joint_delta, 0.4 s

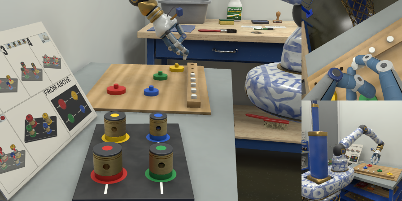R joints 12 51 -7 76 -7 95 -46, 432 -154 130, -68 0 -73, 63 51 -59, 25, tips 0 29 102, 14 8 147, -15 8 148. Torso joints 579. Base. Camera 314 1125 399, 18 -92 -34, -98 -19 0

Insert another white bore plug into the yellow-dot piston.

R507449593542577450394485i493499498m508499497 B500500500
